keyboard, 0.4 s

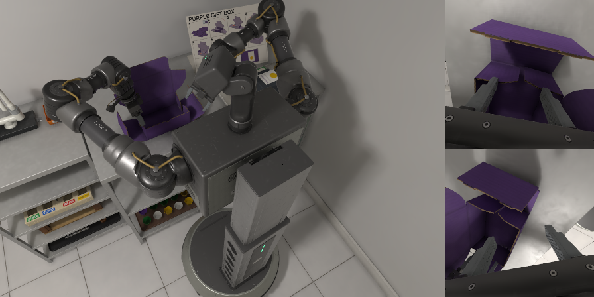R -90 959 919, -44 90 5, 81 42 -42, 83. L -342 1003 868, 13 99 6, -49 1 87, 72. Base. Camera 1091, 2 82 57, 100 -3 0

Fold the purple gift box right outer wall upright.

R> d13 f10 w65 i16 q25 j12 z19
